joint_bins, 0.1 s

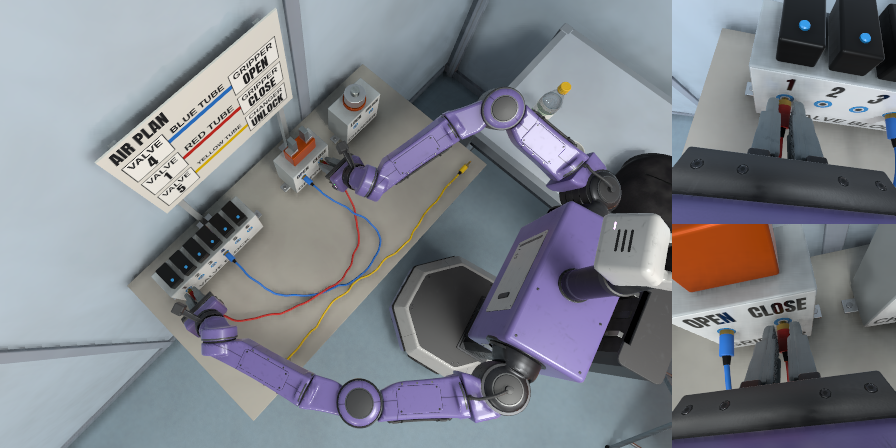R joints 107 13 60 83 -102 -75 -61, 672 -57 88, 73 -16 -66, -21 -98 0, 14. L joints 87 43 84 39 105 44 -40, 781 438 88, 74 -18 -65, -23 -97 0, 14. Torso joints 709. Base. Camera 417 324 1188, 13 -22 -97, -86 -51 0

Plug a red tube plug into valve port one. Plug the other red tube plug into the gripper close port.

128 127 127 127 127 128 129 0 127 125 129 123 129 129 125 0 128 128 128 128
